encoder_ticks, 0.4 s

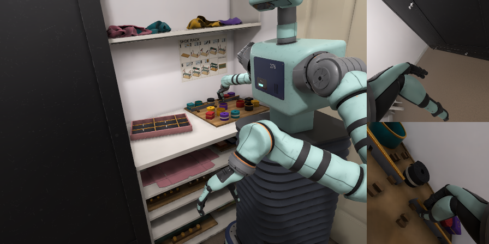R joints -37 43 52 60 57 -50 23, -66 -818 31, -20 -5 -98, 24 -97 0, 2, tips 12 31 105, 18 45 106, 3 45 106. L joints 10 55 -7 130 68 -98 69, 416 309 163, 0 0 -100, -100 0 0, 81, tips 13 10 103, 18 -89 104, 3 -90 105. Torso joints 269. Base. Camera 575 722 590, -19 -90 -40, -97 24 -9
1624,2536,2638,2735,2692,1484,2315,2,12,31,105,18,45,106,3,45,106,2165,2677,1970,3526,2817,935,2828,81,13,10,103,18,-89,104,3,-90,105,269,0,0,2048

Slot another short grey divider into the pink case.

1590,2540,2657,2785,2713,1440,2347,0,13,44,101,17,39,103,4,42,104,2165,2677,1970,3526,2817,935,2827,81,13,10,103,18,-89,104,3,-90,105,269,0,0,2048
